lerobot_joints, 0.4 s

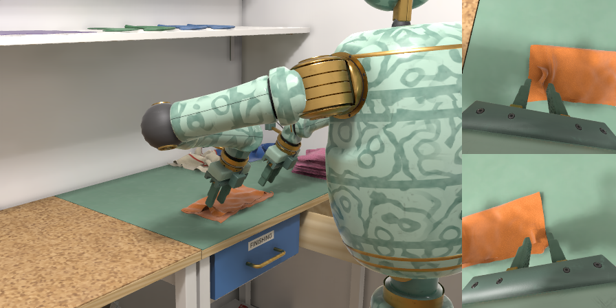R joints 79 27 -96 102 64 -81 95, 537 -62 848, 49 12 -86, 24 -97 0, 32. L joints 80 40 -98 116 69 -95 122, 486 164 847, 45 7 -89, 15 -99 -1, 32. Torso joints 306. Base. Camera -603 995 1312, 75 -61 -24, -63 -78 0
{"right_j1.pos": 79.5, "right_j2.pos": 26.6, "right_j3.pos": -95.5, "right_j4.pos": 101.7, "right_j5.pos": 64.3, "right_j6.pos": -81.2, "right_j7.pos": 95.2, "right_grip.pos": 29, "left_j1.pos": 80.1, "left_j2.pos": 40.0, "left_j3.pos": -98.2, "left_j4.pos": 116.5, "left_j5.pos": 69.5, "left_j6.pos": -95.4, "left_j7.pos": 122.0, "left_grip.pos": 29, "t1.pos": 305.8, "forward.pos": 0.0, "left.pos": 0.0, "turn_left.pos": 0.0}

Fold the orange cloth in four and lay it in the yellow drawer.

{"right_j1.pos": 80.6, "right_j2.pos": 26.7, "right_j3.pos": -95.3, "right_j4.pos": 102.9, "right_j5.pos": 67.0, "right_j6.pos": -83.4, "right_j7.pos": 95.9, "right_grip.pos": 32, "left_j1.pos": 82.4, "left_j2.pos": 43.1, "left_j3.pos": -96.9, "left_j4.pos": 116.4, "left_j5.pos": 73.3, "left_j6.pos": -88.0, "left_j7.pos": 99.6, "left_grip.pos": 32, "t1.pos": 305.8, "forward.pos": 0.1, "left.pos": 0.1, "turn_left.pos": 0.0}
